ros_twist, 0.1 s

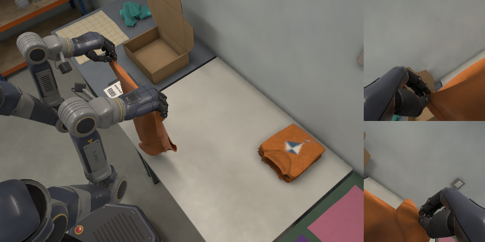R 444 -69 409, 38 0 -93, 93 0 38, 0, tips 17 47 121, 22 57 126, 6 53 125, -13 49 122, -28 51 110. L 443 213 387, 37 0 -93, -93 0 -37, 0, tips 17 -48 121, 22 -59 126, 5 -55 125, -13 -51 122, -27 -53 110. Base. Camera 267 -514 1046, 27 48 -83, 80 -60 -8

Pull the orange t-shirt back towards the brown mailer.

right_twist: {linear: {x: -0.001, y: -0.044, z: 0.028}, angular: {x: 0.00, y: 0.00, z: 0.00}}
right_gripper: {position: 0.000}
right_thumb: {thumb_x: 0.000, thumb_y: 0.000, thumb_z: 0.000}
right_index: {index_x: 0.000, index_y: 0.000, index_z: 0.000}
right_middle: {middle_x: 0.000, middle_y: 0.000, middle_z: 0.000}
right_ring: {ring_x: 0.000, ring_y: 0.000, ring_z: 0.000}
right_little: {little_x: 0.000, little_y: 0.000, little_z: 0.000}
left_twist: {linear: {x: -0.002, y: -0.050, z: -0.016}, angular: {x: 0.00, y: 0.00, z: 0.00}}
left_gripper: {position: 0.000}
left_thumb: {thumb_x: 0.000, thumb_y: 0.000, thumb_z: 0.000}
left_index: {index_x: 0.000, index_y: 0.000, index_z: 0.000}
left_middle: {middle_x: 0.000, middle_y: 0.000, middle_z: 0.000}
left_ring: {ring_x: 0.000, ring_y: 0.000, ring_z: 0.000}
left_little: {little_x: 0.000, little_y: 0.000, little_z: 0.000}
cmd_vel: {linear: {x: 0.000, y: 0.000}, angular: {z: 0.00}}
